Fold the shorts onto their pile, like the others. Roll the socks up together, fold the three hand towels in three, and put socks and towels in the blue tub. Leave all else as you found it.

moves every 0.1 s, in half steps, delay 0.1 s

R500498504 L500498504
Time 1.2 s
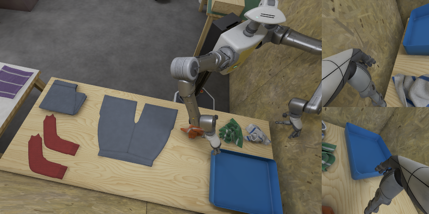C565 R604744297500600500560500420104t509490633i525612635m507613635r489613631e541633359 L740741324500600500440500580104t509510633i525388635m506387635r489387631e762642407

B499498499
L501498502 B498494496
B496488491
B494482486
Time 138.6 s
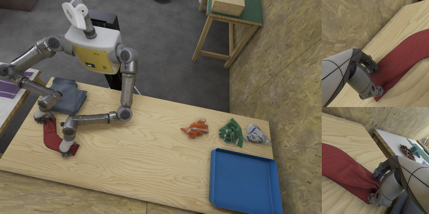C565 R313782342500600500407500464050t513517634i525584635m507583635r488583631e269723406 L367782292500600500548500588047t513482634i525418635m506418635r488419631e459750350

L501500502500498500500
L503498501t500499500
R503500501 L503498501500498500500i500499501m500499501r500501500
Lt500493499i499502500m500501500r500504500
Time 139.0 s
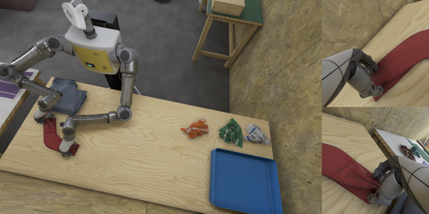C565 R314782342500600500407500464048t513518634i525583635m506583635r488583631e269723406 L367782292500600500547500588044t514480634i525419635m506419635r489419631e459750350

L503498501500496500500t501488498i499506499m500503499r500505500
R501498502500502500500 Lt501488498m500504499
Lt500494499r500503500
L501498502500498500500t499500501i500501501r500503500
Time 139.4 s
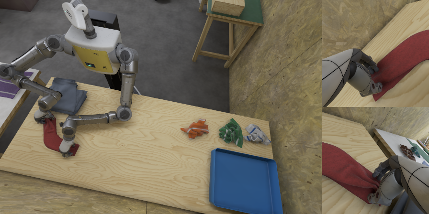C565 R314782342500600500407500464048t513518634i525583635m506583635r488583631e269723406 L367782292500600500545500589031t515470633i524424634m506421634r489423631e458750350

Lt499503501m500501501r500503500
Lt499503501
L503498501m500502500r500503500
Lm500502500
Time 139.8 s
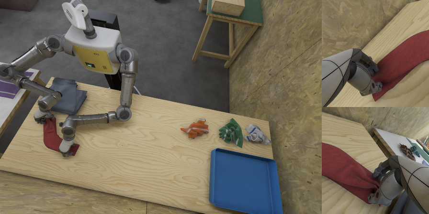C565 R314782342500600500406500465048t513518634i525583635m506583635r488583631e269723406 L367782292500600500544499590031t515471634i524425635m506424635r489428631e458750350

hold
hold
Lr500501500
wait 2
R503480501500494500500i500501500m500501500r500501500 L503480501498500501500t500501500
R504458498500488500500e493468494 L505460502498502501500
R506434490498484501500 L511442504498504501500
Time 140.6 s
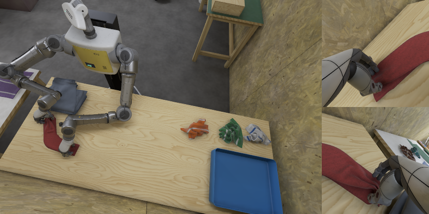C565 R314780342500600500408500462049t513518634i525583635m506583635r488584631e269723406 L367780291500600500544500590031t515472634i524425635m506425635r489430631e458750350

R507424486498478501500 L518438505500504500500t499505500i501497500m500497500r500491500
R509444487500470500500 L518454505t499507500i501495500m500495500r500489500
R508470489501466502500 L514476507500500500500m500495500
R509482487500466500500 L517488508
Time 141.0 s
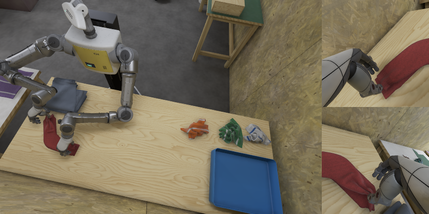C565 R315768339500600500416500446049t513518634i525583635m506584635r488584631e266713406 L370770292500600500546501589040t514477634i525421635m506421635r489421631e461746347

R510484484500466500500 L520490510
R515484480500466500500e493476503 L526492512500498500500
R518484478498466501500 L529492515
R521484475500464500500 L533492518
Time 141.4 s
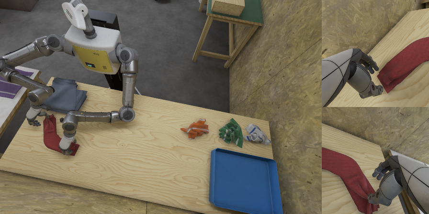C565 R317765335499600500433500426049t513518634i525584635m506584635r488584631e264709408 L374768294500600499545501589043t514479634i525420635m506419635r489419631e464747348

R522484472499464498500 L534492520500498500500
R523482469499466498500 L536492521
R525482468499466498500 L539492522
R527484468500466500500 L539492522
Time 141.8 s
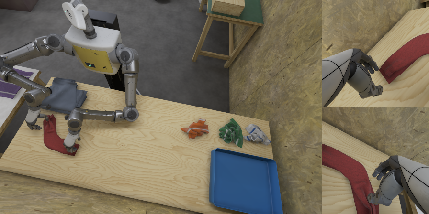C565 R322761328500600501457500410049t513518634i525584635m506584635r488584631e264705407 L383767299500600499544501590043t514479634i525420635m506419635r489419631e472750350

R528486465498466501500 L538492524502498499500e531502505
R529486467497466499500 L540494523
R529488467499466498500 L538494524
R529488468499464498500e509488481 L538496524500498500500
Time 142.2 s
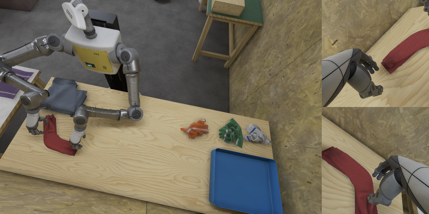C565 R327759321499600500478500402049t513518634i525584635m506584635r488584631e265703404 L389765303500600499544501590043t514479634i525420635m506419635r489419631e477751351

R529490468500464500500e507486481 L536496525
R528492471498466501500 L533496524
R529492473499466498500 L531496523
R528494476499466498500 L527498520502498499500
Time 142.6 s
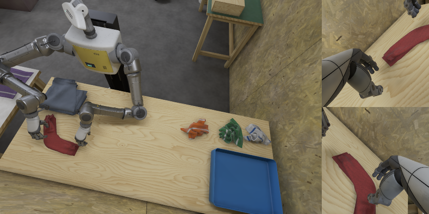C565 R333758314499600500504500400049t513518634i525584635m506584635r488584631e266701400 L396765308500600499543501590043t514479634i525420635m506419635r489419631e484753354

R529496477500466500500 L525498521
R530500479500466500500 L524500522500498500500
R530500479499466498500 L524500522
R530500479499466498500 L522500523500498500500
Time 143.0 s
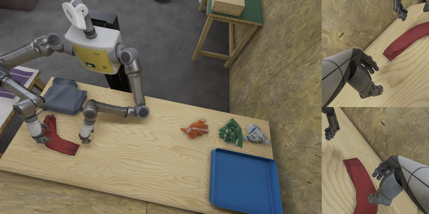C565 R339758309499600500530501404049t513518634i525584635m506584635r488584631e268699396 L401765312500600499541501591043t514479634i525420635m506419635r489419631e488755357

R532500478498466501500 L521500521
R532504478498466501500 L521500521
R532506478500466500500e523488465 L522502523502498499500
R533508480500466500500e525486464 L522502523
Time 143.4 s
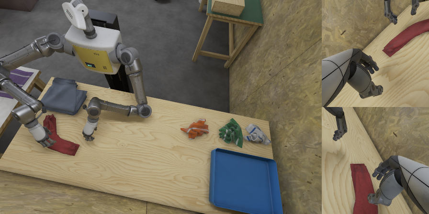C565 R345759304499600500553500415049t513518634i525584635m506584635r488584631e272698391 L406765317500600499541501591043t514479634i525420635m506419635r489419631e492756360

R533506480500464500500 L519504522500498500500
R534508482499464498500 L519504522
R534510482500466500500 L517504523
R534512482500466500500 L517506523500498500500
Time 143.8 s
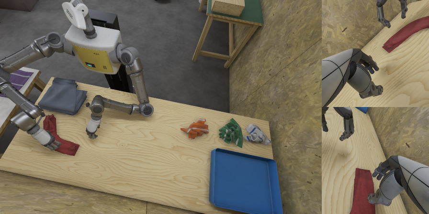C565 R353761299500600500575500434049t513518634i525584635m506584635r488584631e279696382 L410766322500600499539501592043t514479634i525420635m506419635r489419631e496758364

R534514482500466500500 L517506523
R536514483498466501500 L517506523
R537516485498466501500 L516506524500498500500
R537516485500464500500 L514508524
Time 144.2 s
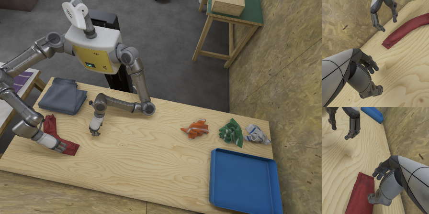C565 R360764295499600500588500452049t513518634i525584635m506584635r488584631e284697376 L413768326499600499538501592043t514479634i525420635m506419635r489419631e499760367

R535518486500466500500 L511508524
R530516488500472500500 L509508518
R521510492500480500500 L506504513502498499500
R510504498 L504500509
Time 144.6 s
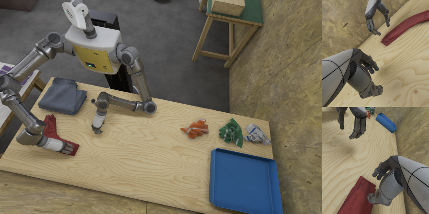C565 R367768292500600500597500475049t513518634i525584635m506584635r488584631e295703368 L415770330500600500537501593043t514479634i525420635m506419635r489419631e501762370

R503500501498498501500
hold
hold
R501498502500500500500
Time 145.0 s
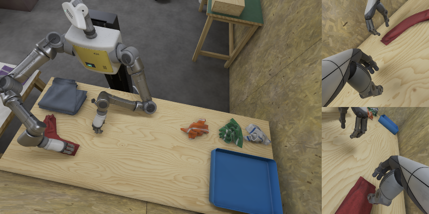C565 R367769292500600500597500476049t513518634i525584635m506584635r488584631e295703367 L416770330500600500537500593043t514479634i525420635m506419635r489419631e501762370

hold
L498498501
hold
L499500503
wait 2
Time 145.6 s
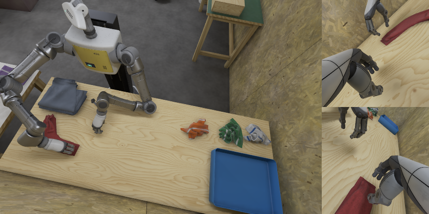C565 R367769292500600500597500476049t513518634i525584635m506584635r488584631e296703367 L415770330500600500537500593043t514479634i525420635m506419635r489419631e501762370

hold
R502510504
R504524505501500502500
R507540506502500504500e517516490
R509548505502500504500e520520491 Le503494492
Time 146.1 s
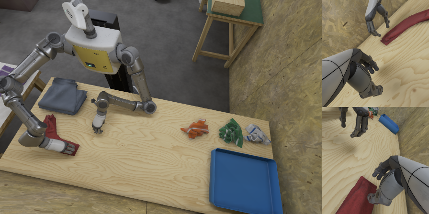C565 R368771292499600500597501476049t513518634i525584635m506584635r488584631e296704367 L415770330500600500537500593043t514479634i525420635m506419635r489419631e501762370

R506544504e518524491
R504532505499500503500
R502516504499500503500
R502504504
